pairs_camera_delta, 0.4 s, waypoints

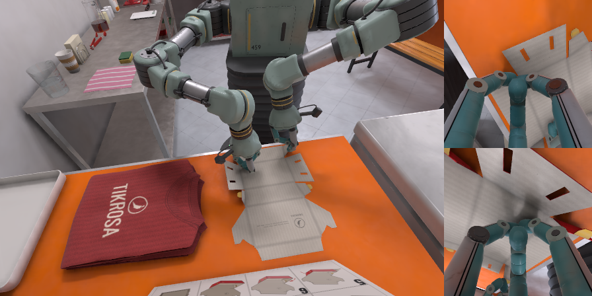R 92 61 685, 25 69 68, -11 -68 72, 6, tips 0 -5 141, 8 5 146, 17 -9 108. L 218 1 700, 27 83 49, 24 44 -87, 6, tips 0 4 141, 8 -6 145, 17 10 108. Base. Camera 571, -8 -67 -74

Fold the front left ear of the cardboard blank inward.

R: position x=+1 y=+7 z=+7 rotation rx=+0.2 ry=+0.0 rz=-0.2 grip=+6 thumb thumb_x=+0 thumb_y=+0 thumb_z=+0 index index_x=+10 index_y=+2 index_z=+5 middle middle_x=+0 middle_y=+0 middle_z=+0 | L: position x=+14 y=+10 z=+8 rotation rx=+0.2 ry=-0.1 rz=+0.2 grip=-2 thumb thumb_x=+0 thumb_y=+1 thumb_z=+0 index index_x=-2 index_y=+0 index_z=+1 middle middle_x=+0 middle_y=+0 middle_z=+0 | base forward=+0 left=+0 turn_left=+0.0
